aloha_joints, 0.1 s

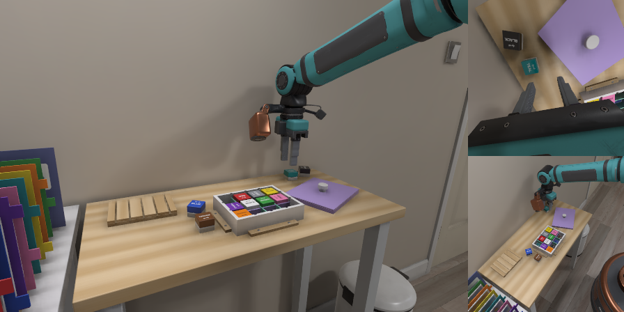R joints 5 13 97 0 70 -78, 770 -57 77, 0 1 -100, -96 29 0, 45. Camera 234 504 294, 80 -54 -27, -56 -83 1
[0.083, 0.228, 1.691, 0.007, 1.222, -1.367, 0.41]

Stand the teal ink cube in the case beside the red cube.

[0.125, 0.270, 1.659, -0.001, 1.209, -1.382, 0.41]
